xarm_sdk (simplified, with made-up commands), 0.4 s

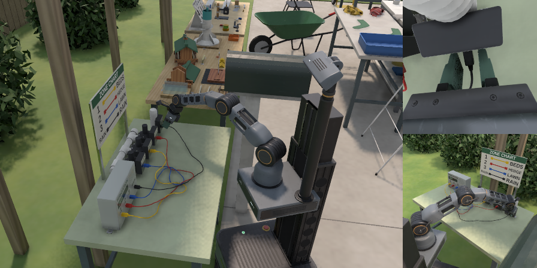R 480 -526 893, 43 -18 -88, -39 -92 0, 28. Base. Camera 753 1290 2061, -21 -80 -56, -97 25 2
arm.set_servo_cartesian([479.9, -525.8, 893.2, -179.7, -27.8, -23.3])
arm.set_gripper_position(250)
base.move(0.0, 0.0, 0.0)

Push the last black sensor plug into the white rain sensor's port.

arm.set_servo_cartesian([457.2, -515.3, 924.3, -179.9, -26.8, -23.2])
arm.set_gripper_position(611)
